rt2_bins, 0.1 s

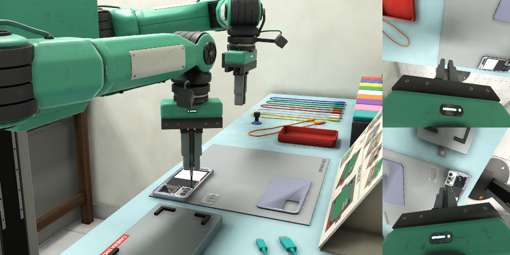R 512 -86 62, 1 1 -100, -89 -46 -1, 8. L 520 199 132, -1 0 -100, -1 -100 0, 8. Base. Camera 808 -786 337, -38 89 -26, 92 39 0

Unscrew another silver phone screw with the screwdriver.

0 128 128 128 128 128 172 255 128 128 128 128 128 128 234 128 128 128
